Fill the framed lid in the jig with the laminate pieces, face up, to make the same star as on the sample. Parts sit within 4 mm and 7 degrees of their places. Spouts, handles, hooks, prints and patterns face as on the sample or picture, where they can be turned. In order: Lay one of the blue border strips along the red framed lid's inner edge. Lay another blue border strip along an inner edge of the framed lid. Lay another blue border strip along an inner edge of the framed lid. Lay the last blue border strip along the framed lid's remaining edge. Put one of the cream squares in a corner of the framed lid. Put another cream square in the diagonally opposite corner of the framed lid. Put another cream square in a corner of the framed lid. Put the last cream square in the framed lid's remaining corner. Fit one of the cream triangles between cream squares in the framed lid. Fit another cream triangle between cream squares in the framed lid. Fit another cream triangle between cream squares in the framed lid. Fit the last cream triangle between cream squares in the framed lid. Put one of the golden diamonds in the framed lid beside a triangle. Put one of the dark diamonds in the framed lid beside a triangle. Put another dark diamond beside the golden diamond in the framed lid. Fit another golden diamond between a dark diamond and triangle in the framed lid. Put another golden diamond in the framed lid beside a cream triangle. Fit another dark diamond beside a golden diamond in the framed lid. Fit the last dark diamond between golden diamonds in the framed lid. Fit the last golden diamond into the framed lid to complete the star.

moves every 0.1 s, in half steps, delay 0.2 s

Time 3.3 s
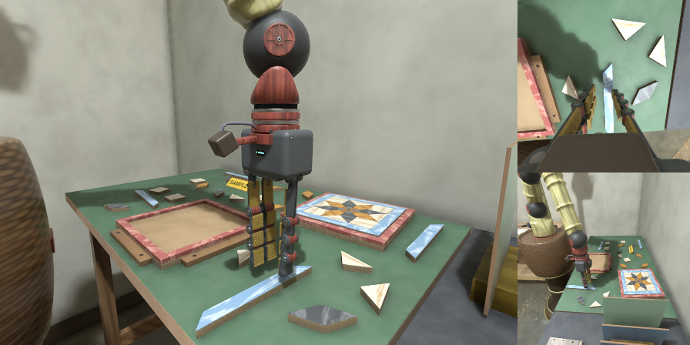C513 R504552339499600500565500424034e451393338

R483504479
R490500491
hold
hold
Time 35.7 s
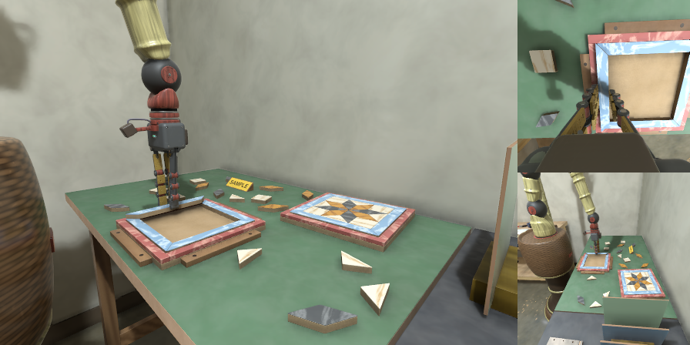C513 R447551404499600500570500428021e419385378

R499504498
R499504498
R499502498
R499500498
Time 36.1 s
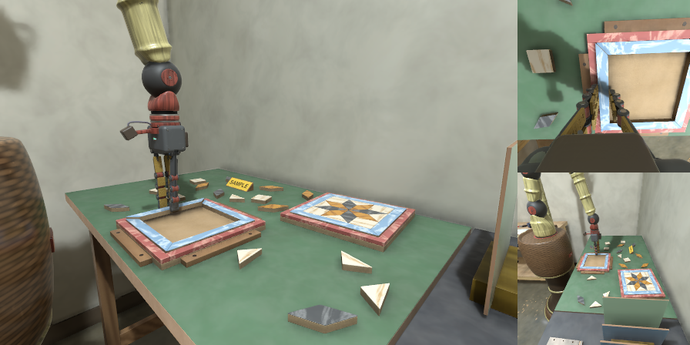C513 R447553404499600500570500428021e420386378

hold
hold
hold
R499498498500500500537
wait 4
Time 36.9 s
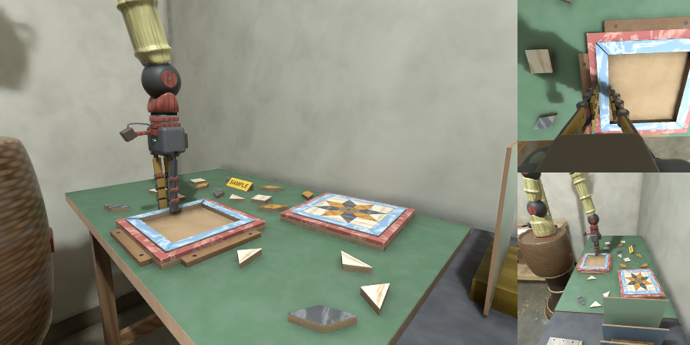C513 R447553404500600500569500428021e420386379

hold
hold
hold
hold
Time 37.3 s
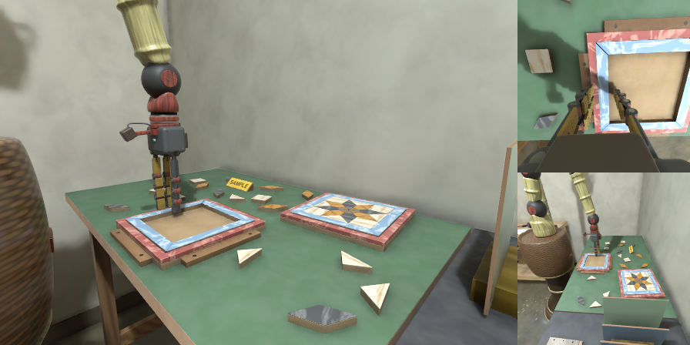C513 R447553404500600500569500428046e420386379

R501496498
R501492498
R501486498
R498478501500502500500
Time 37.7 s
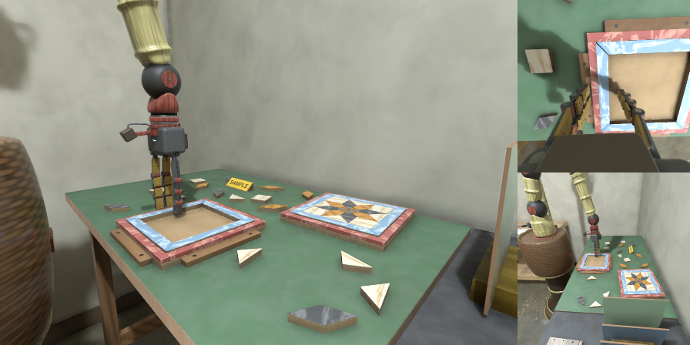C513 R447553404499600500569500428058e420386379

R491468512500510500500
R482462530500522500500
R473462555500536500500
R464470573502548501500
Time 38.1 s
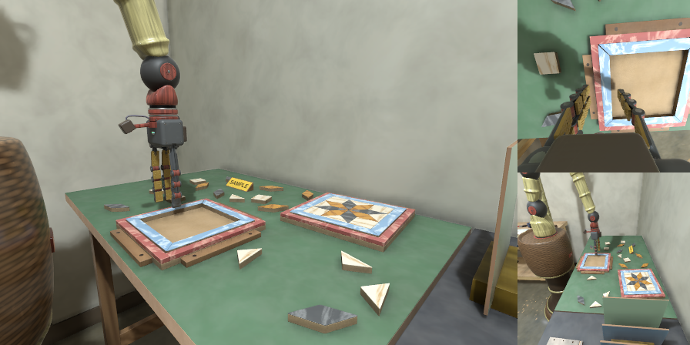C513 R445548406500600500566500424058e417383378

R454482587502558501500
R450492594501564502500
R448498600501566502500
R449504598501568502500
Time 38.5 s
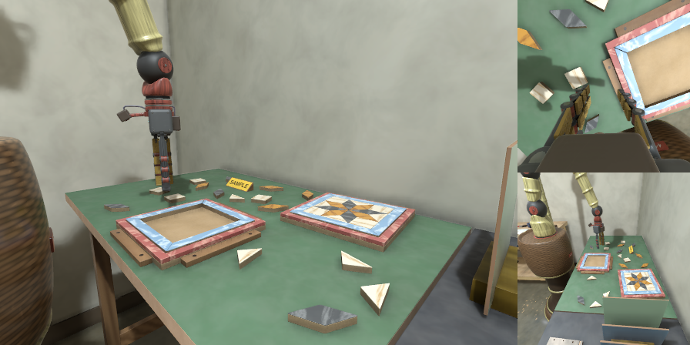C513 R437543423500600500533500406058e410381383

R449514598502568501500
R450524594502564501500
R455534581503556503500
R465536567503546503500
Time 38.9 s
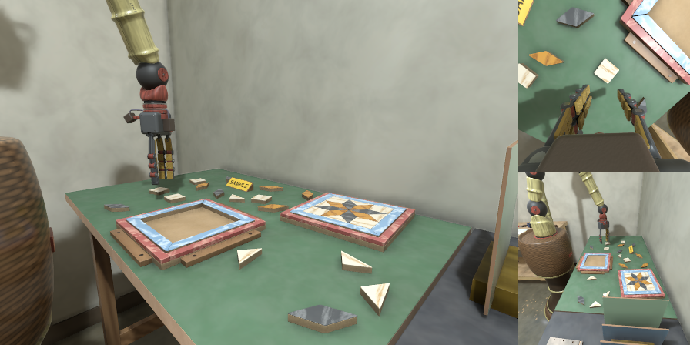C513 R428545443500600499489499401058e404385395

R475530545504532501500
R485520525504520501500
R494508509
R500500500502502501500
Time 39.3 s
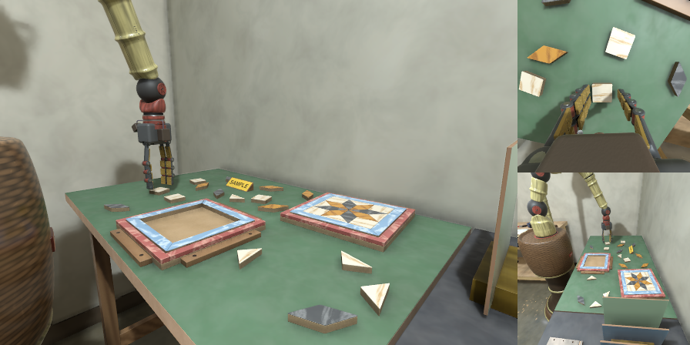C513 R420553459500600500455500411058e401394406

hold
hold
R501506498500500500483
R501512496
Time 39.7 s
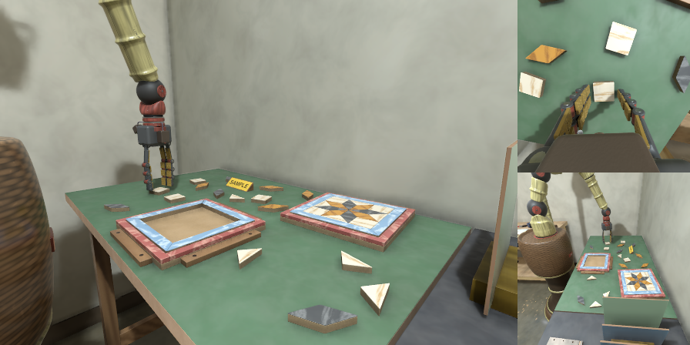C513 R419554459499600500453500412058e401395408

R501510496
hold
hold
hold
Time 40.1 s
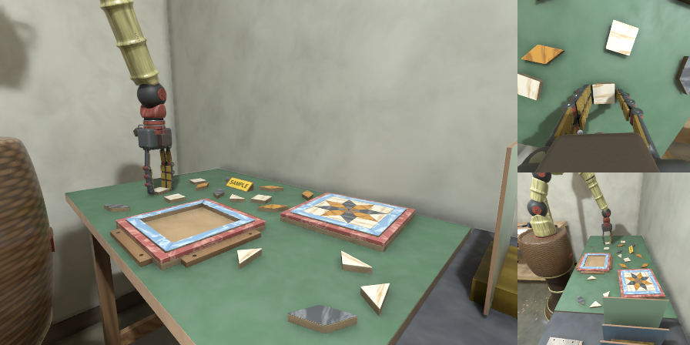C513 R420557459499600500453500412051e401397409

hold
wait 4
R499494498
R499484498
R501474496
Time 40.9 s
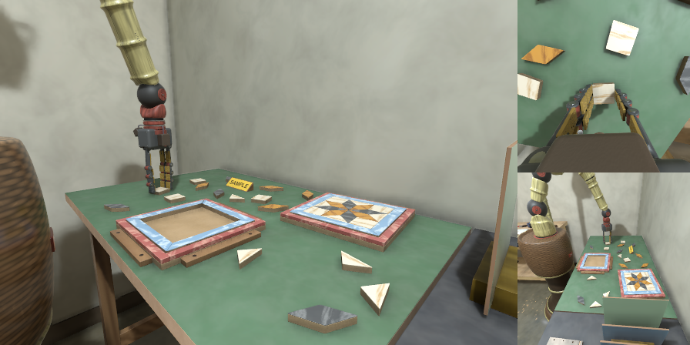C513 R420557459499600500453500412044e401397409

R505460483500502500500
R511450466500504500500
R519450443500506500500
R526458420500510500500
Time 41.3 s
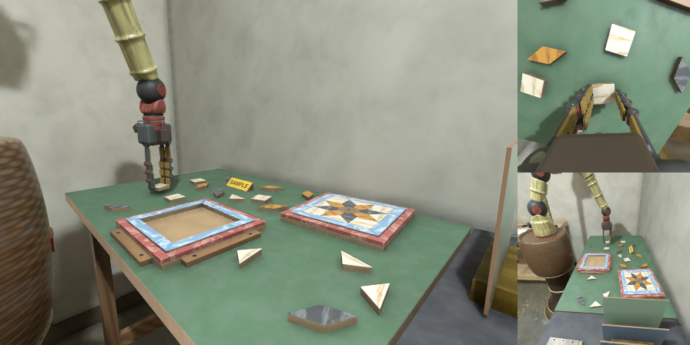C513 R420553459500600500453500412044e401393406

R532474403498512499500
R534488395498512499500
R535496391498512499500
R538498390498512499500
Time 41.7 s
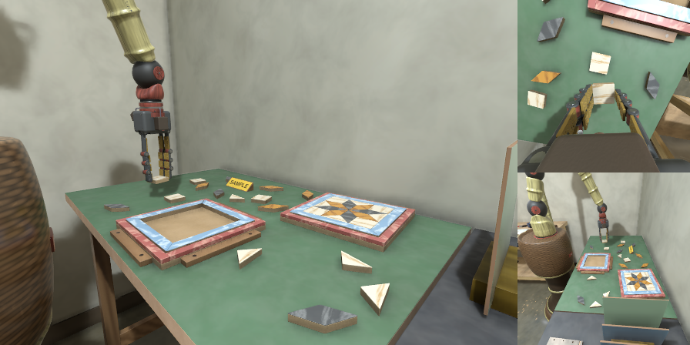C513 R425544443500600501446501416044e402384393

R538498390498514499500
R536500390498514499500
R536506390498514499500
R535514391498512499500
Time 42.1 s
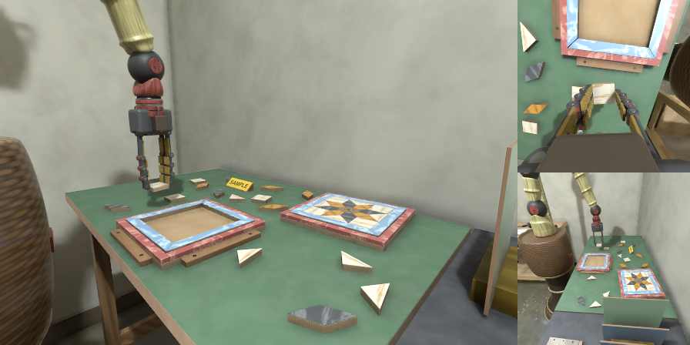C513 R433543420499600501439501421044e407380381

R535520402499510498500
R529520417497510497500
R518518441496508499500
R512512464498504499500
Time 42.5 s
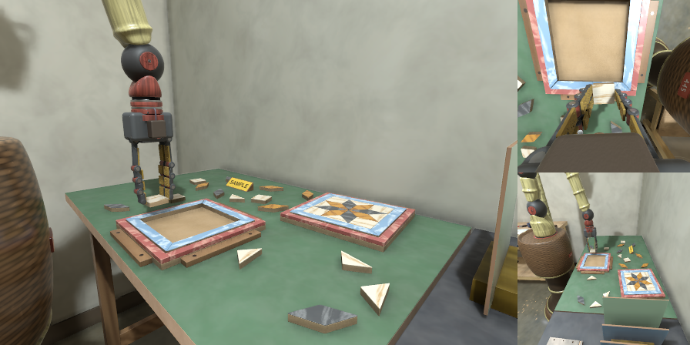C513 R440546400499600502432500426044e413379371

R507506483
hold
hold
hold
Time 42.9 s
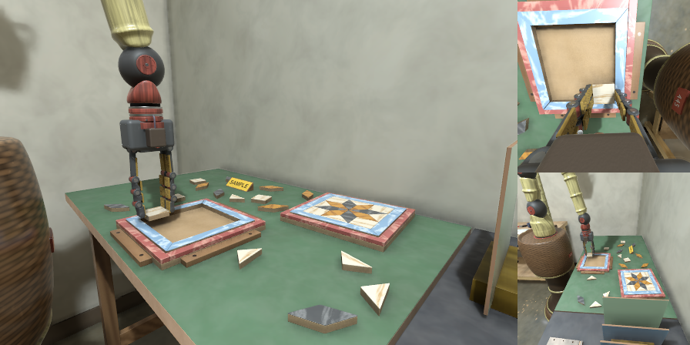C513 R443549388500600501429500430044e417381368

hold
R499502498500502500500
R499506498500504500500
R499508498
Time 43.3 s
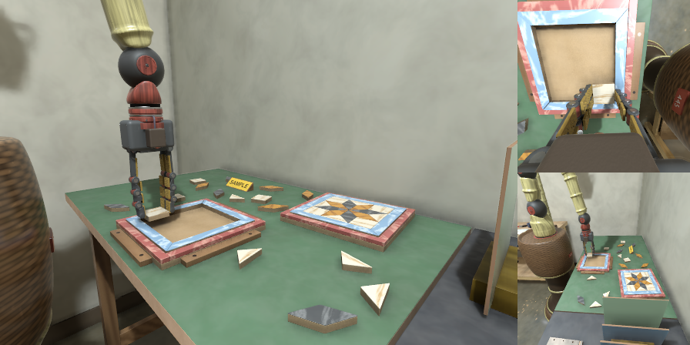C513 R443550389500600500429500430044e417381368

R499506498
R497504497
R494502498
R494500498
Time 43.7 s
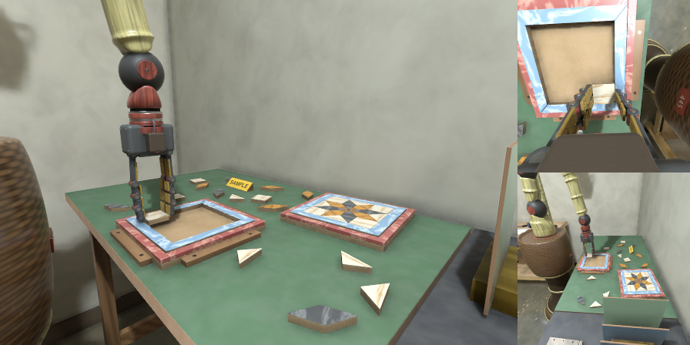C513 R443552388500600500428500431044e419382370

R497500497
hold
R499498498
hold
hold
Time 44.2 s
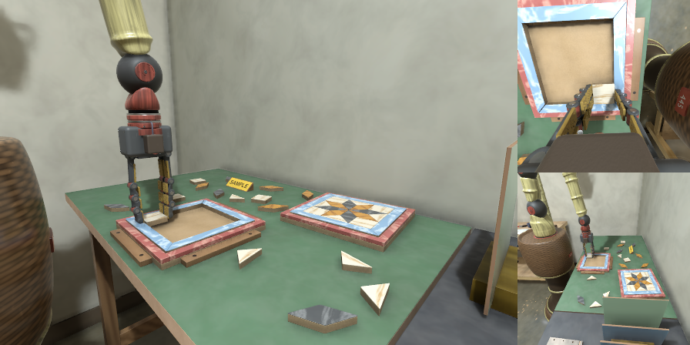C513 R442552388500600500428500431044e419383370

R499498498500500500513
hold
hold
hold
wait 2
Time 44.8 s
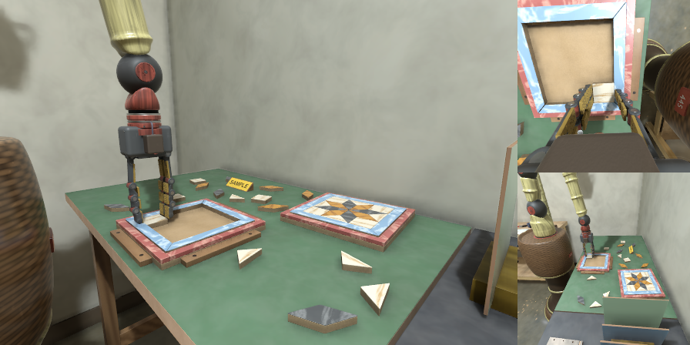C513 R442552388500600500428500431047e419383370

R501492498
R499486498
R498476506
R496468522
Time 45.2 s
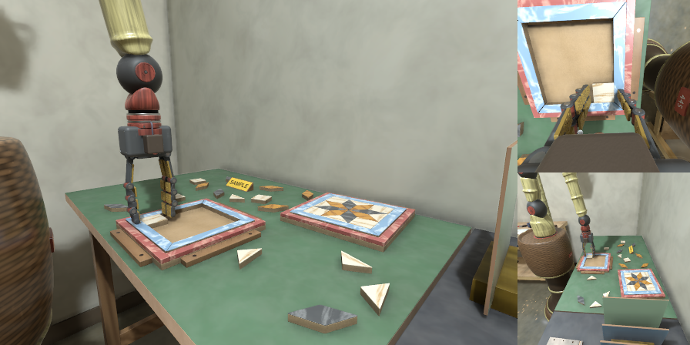C513 R442552388500600500428500431058e419383370

R496464545
R494468569
R492476591502500501500
R489490605
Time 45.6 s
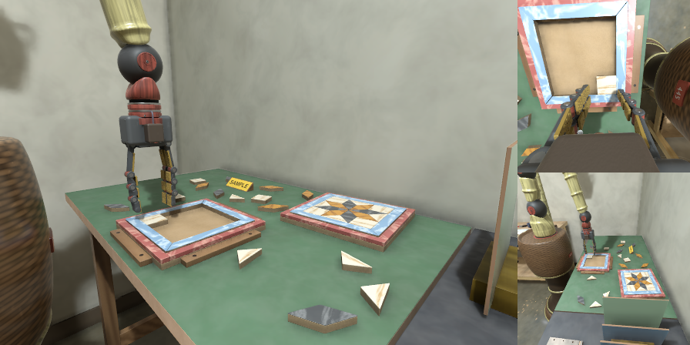C513 R442546393500600500428500431058e414379370

R488504613
R488518615
R490528607
R492536593
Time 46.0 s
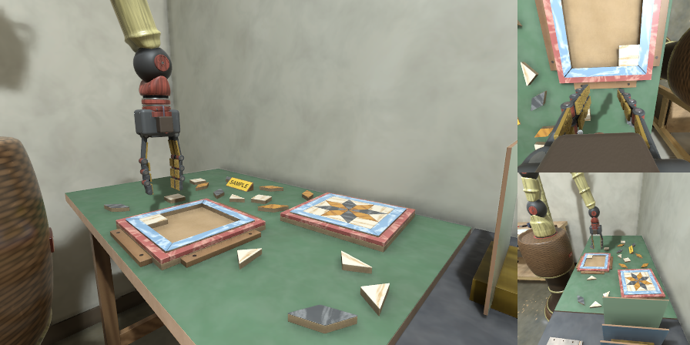C513 R440544412500600500428500431058e411381380

R492534568
R494526544
R498516522
hold
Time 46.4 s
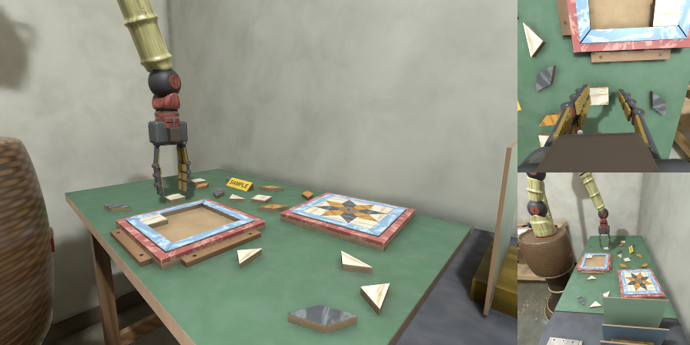C513 R438552436500600499428499431058e412390395

R499500498502502501500
hold
hold
hold
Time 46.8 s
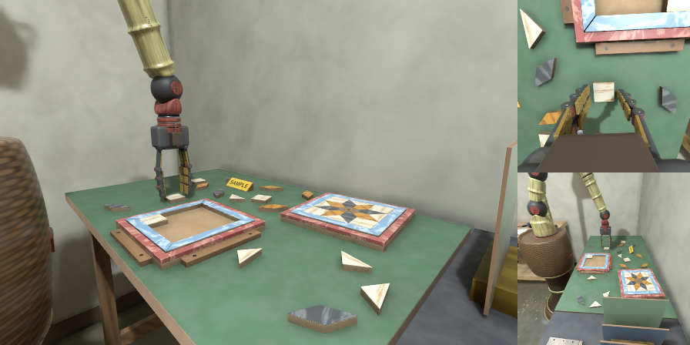C513 R438554439500600500428500431058e412392397

R501506498500500500483
R501512496
R501510496
R501500498
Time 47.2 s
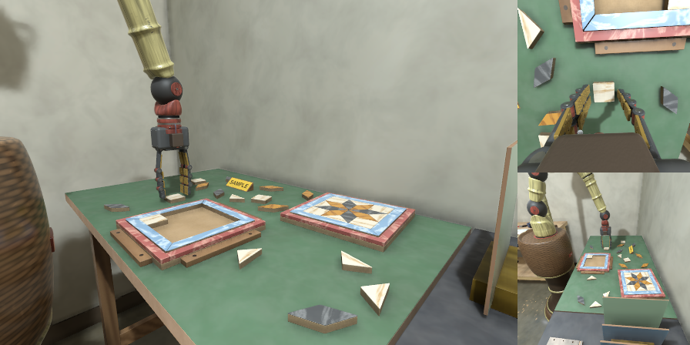C513 R438555439500600500427500431058e412393398

hold
hold
hold
hold
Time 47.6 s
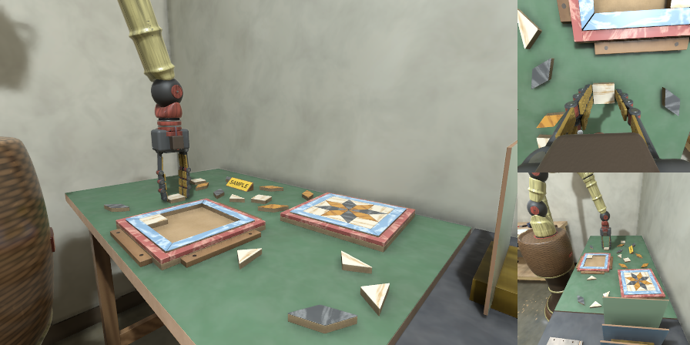C513 R438556439500600500427500431045e413394398

hold
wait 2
R501496498
R501486498
R501474496
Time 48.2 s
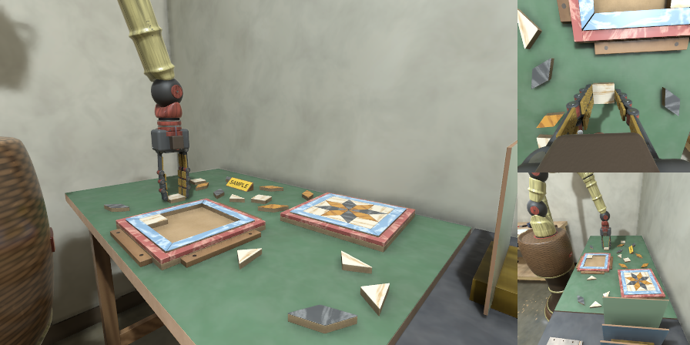C513 R438556439500600500427500431044e413394398

R510458484
R523450469
R541450449
R555458432
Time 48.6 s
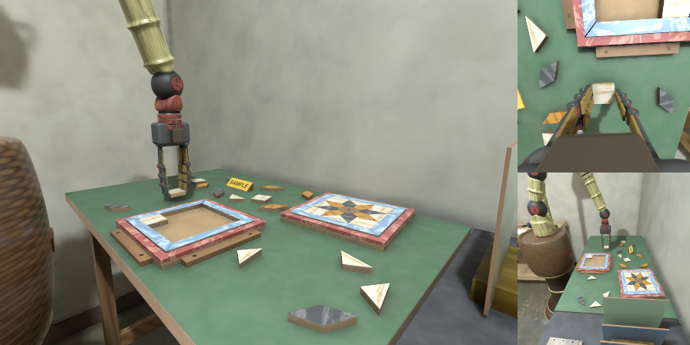C513 R440550437500600500427500431044e412390395

R568474417
R577488407
R580498401
R580500403
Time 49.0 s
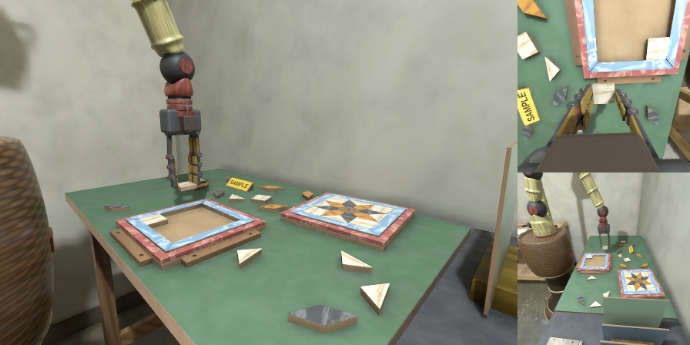C513 R452543422499600501427500431044e416384384

R580506403
R577512405
R571518413
R559522427
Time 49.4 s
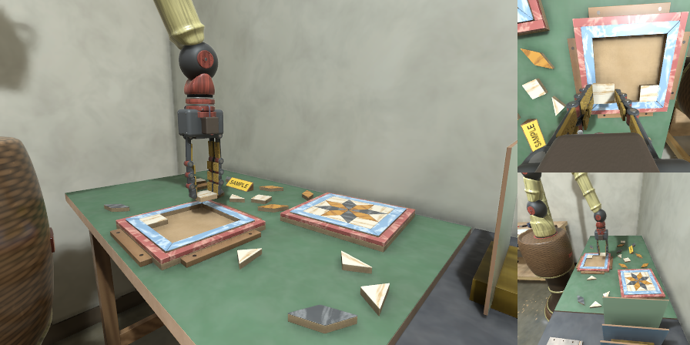C513 R469545402499600501427500431044e426384373

R541518449
R525512469
R510506486
R502500494499502498500
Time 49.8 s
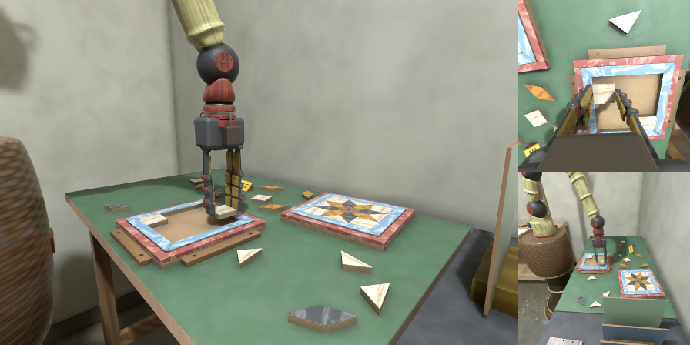C513 R481549388499600501427500431044e435387366

hold
R498496499500500500500
R498498499
hold
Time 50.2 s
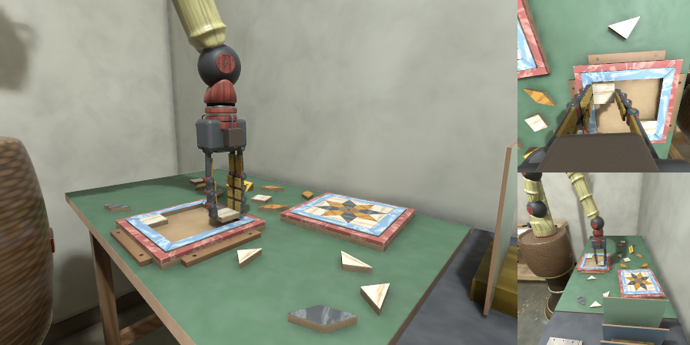C513 R481549387500600500427500432044e436388365

hold
hold
R498498499
R498502499500498500500
R498506499
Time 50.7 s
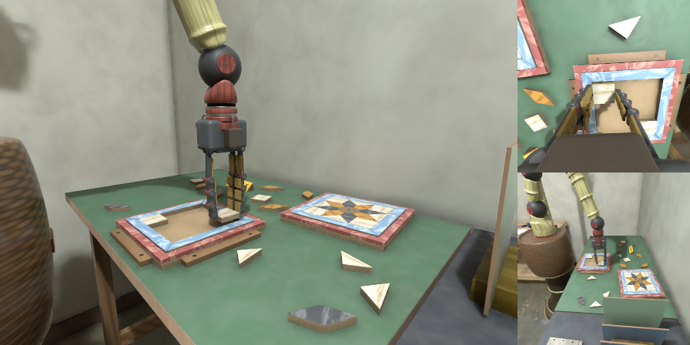C513 R481550387500600500427500432044e436388365

R498508499500498500500
R500508500
R502504499
R504500499
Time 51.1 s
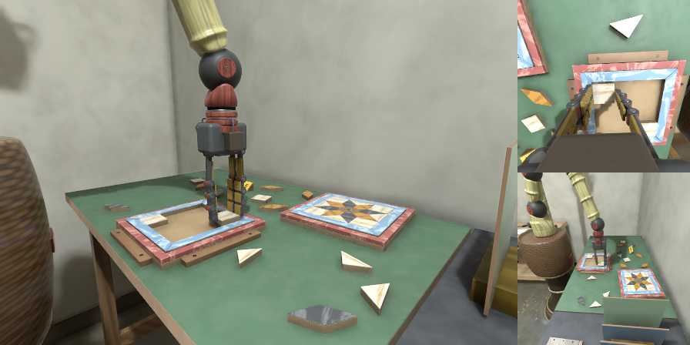C513 R481551387499600500428500431044e437390366

R504498499
hold
R501498498
R501498498501500498500
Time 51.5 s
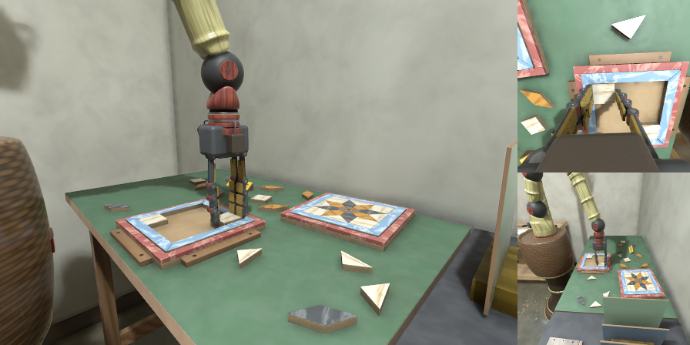C513 R482552387499600500428500431044e438391366

hold
hold
R501498498500500500513
hold
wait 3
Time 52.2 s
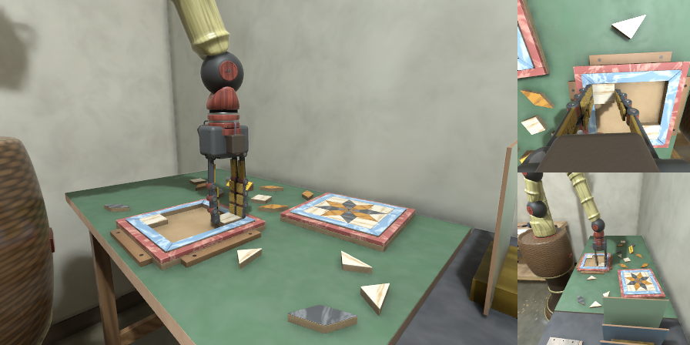C513 R482552387500600500428500431044e438391366

R496496499
R496492499
R498486499
R502476507500498500500
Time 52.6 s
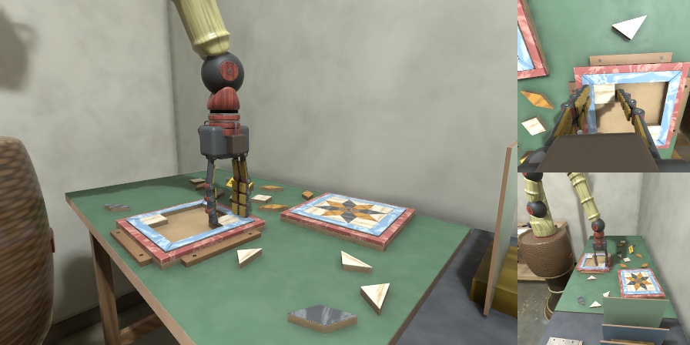C513 R483553387500600500428500431058e438391366

R506466522500496500500
R515464543500490500500
R526468567500486500500
R530478589500482500500
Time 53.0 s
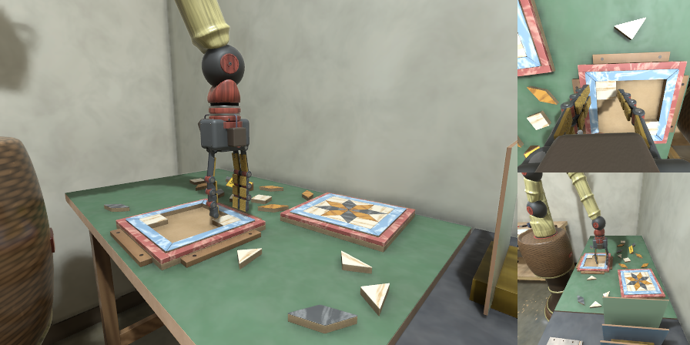C513 R483548390500600500429500430058e436388366

R539488603500480500500
R539502610500478500500
R540516612502478501500
R537528603502480501500
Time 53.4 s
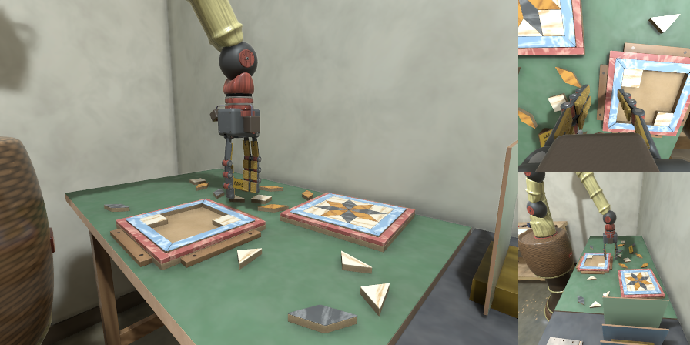C513 R490544408500600500438500421058e437391374

R532536589502482499500
R526534567502486499500
R515526543502490499500
R508514523
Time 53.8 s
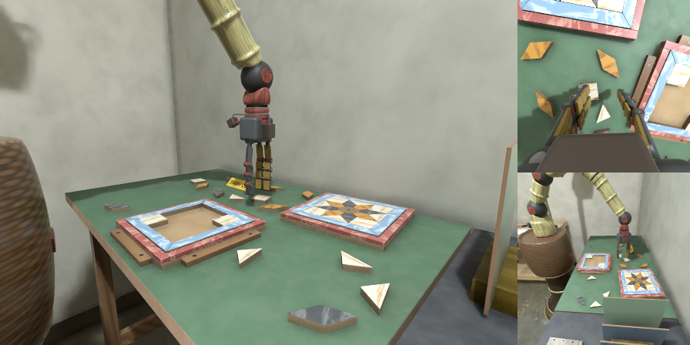C513 R499550430499600499451499413058e442403388

hold
hold
hold
hold
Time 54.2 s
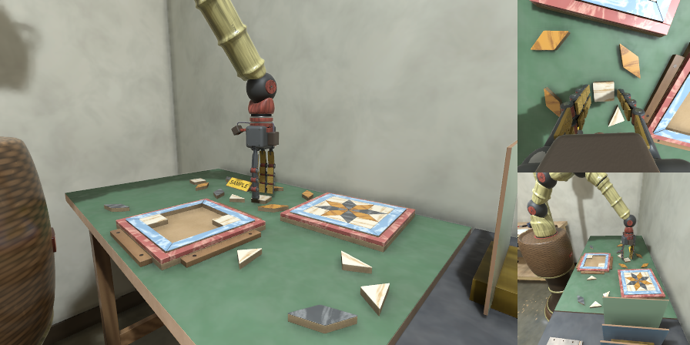C513 R501554437499600499455499411058e444408392

hold
R501506498500500500483
R501514498
hold
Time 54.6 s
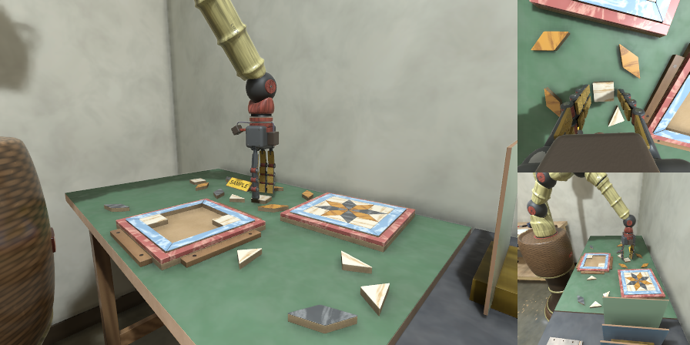C513 R501554437500600500455500411058e444408392

R499502498
hold
hold
R501496498
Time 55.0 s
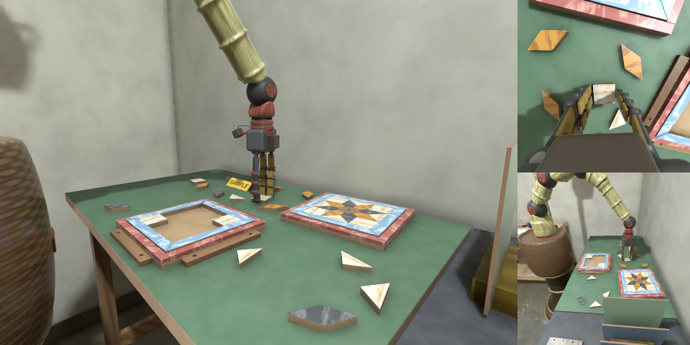C513 R501557437500600500455500411047e445410392

R501496498
hold
hold
hold
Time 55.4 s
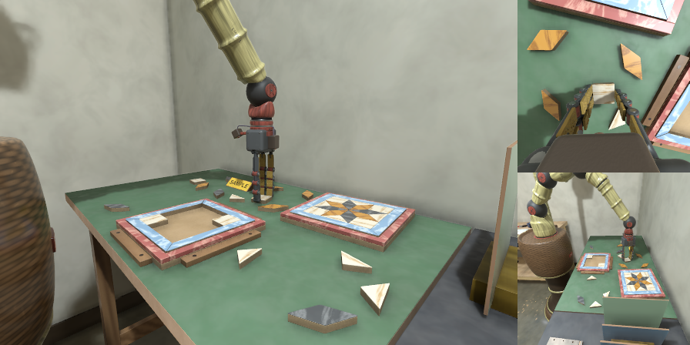C513 R501557437500600500455500411044e445410392

R499494498
R499486498
R499474498502498501500
R490458491502490501500
R480448480500482500500
R463450467498468499500
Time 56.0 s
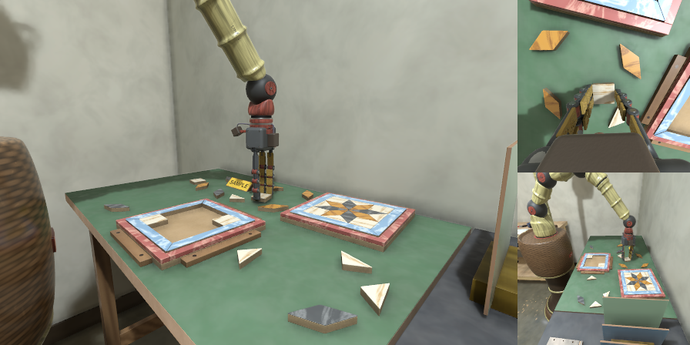C513 R501554437500600500456500410044e444408391

R449458459500456500500
R438474452500446500500
R434488445498440501500
R431496442498436501500
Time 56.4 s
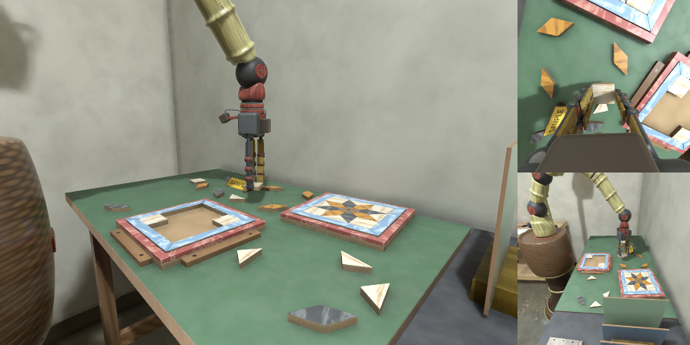C513 R494545431500600501477501403044e438397386

R430500444499436502500
R430506444499436502500
R432512445498438499500
R439518449498444499500
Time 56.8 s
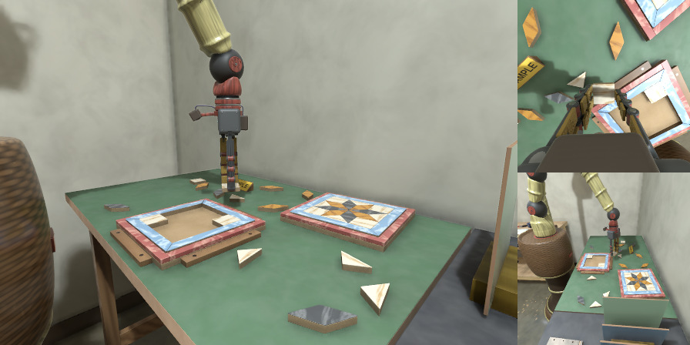C513 R479544420500600501524501403044e430389380

R447520457499454502500
R463516469499468502500
R479510480500480500500
R490504489500490500500
